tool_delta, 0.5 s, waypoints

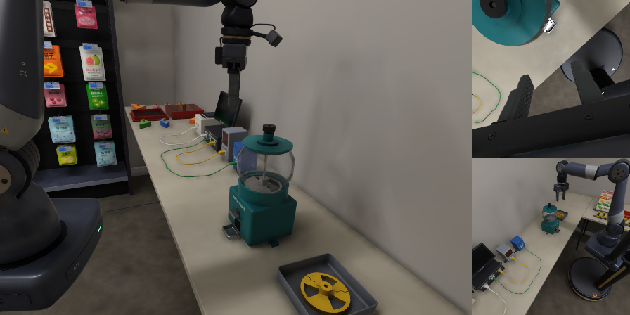R 1 120 645, 0 100 1, -7 1 -100, 50. Camera 518, 2 39 92, 100 -5 0

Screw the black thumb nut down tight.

R481512502500499493500
